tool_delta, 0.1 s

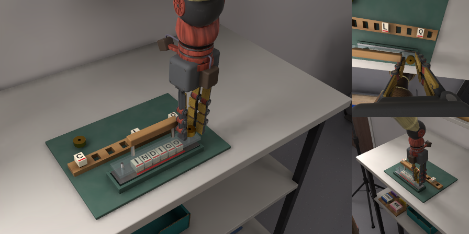R 46 523 603, 0 100 0, 69 0 73, 30. Camera 597, 2 64 77, 100 -3 0

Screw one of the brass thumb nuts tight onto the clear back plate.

R500500500500500500511
